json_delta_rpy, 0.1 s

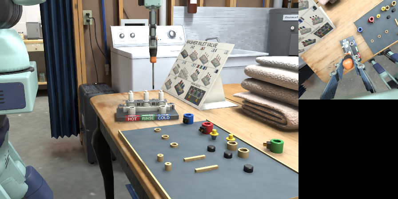R 501 297 1042, 0 1 -100, -29 -96 -1, 32. Camera 160 -765 1112, 28 93 -25, 96 -29 0

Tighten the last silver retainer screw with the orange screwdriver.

{"arm": {"position": {"x": -0.1, "y": -0.3, "z": -6.9}, "rotation": {"roll": 0.2, "pitch": -0.2, "yaw": 11.7}, "grip": 0.00}}
